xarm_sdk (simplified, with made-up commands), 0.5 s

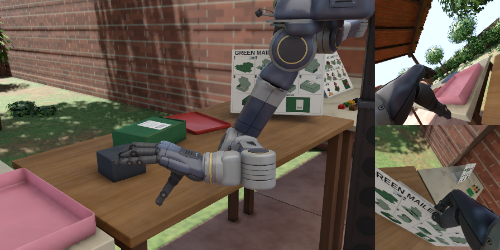R 333 -604 1097, -2 9 -100, 25 -96 -9, 0, tips 16 39 124, 23 51 126, 5 52 124, -12 52 121, -28 53 109. L 299 538 943, 74 27 -62, -58 -20 -79, 96, tips 15 12 123, 21 -104 125, 4 -106 125, -13 -107 121, -28 -104 103. Base. Camera -116 1090 1255, 46 -84 -28, -88 -48 -3
right.set_servo_cartesian([333.0, -603.8, 1096.6, -174.7, 0.0, 14.7])
right.set_gripper_position(0)
right.move_thumb(16.1, 38.9, 124.1)
right.move_index(22.6, 50.9, 125.9)
right.move_middle(4.8, 51.6, 124.4)
right.move_ring(-12.3, 52.0, 120.9)
right.move_little(-27.6, 52.7, 108.6)
left.set_servo_cartesian([298.9, 537.8, 943.0, -128.0, 0.2, -70.3])
left.set_gripper_position(850)
left.move_thumb(15.2, 12.3, 123.0)
left.move_index(20.7, -103.9, 124.8)
left.move_middle(3.8, -106.0, 125.2)
left.move_ring(-12.8, -106.7, 121.3)
left.move_little(-28.1, -103.8, 102.5)
base.move(0.0, 0.0, 0.0)

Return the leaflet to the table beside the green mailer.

right.set_servo_cartesian([333.2, -603.2, 1126.4, -174.6, 0.1, 14.7])
right.move_thumb(18.4, 65.4, 111.2)
right.move_index(18.6, 31.9, 116.9)
right.move_middle(4.8, 46.6, 122.4)
right.move_ring(-12.1, 50.2, 120.1)
right.move_little(-26.7, 51.8, 108.7)
left.set_servo_cartesian([298.8, 538.1, 942.9, -128.0, 0.2, -70.3])
left.set_gripper_position(846)
left.move_thumb(15.3, 11.6, 122.9)
left.move_index(20.7, -105.5, 124.6)
left.move_middle(3.9, -106.2, 124.8)
left.move_ring(-12.8, -106.0, 121.3)
left.move_little(-28.2, -104.7, 102.0)
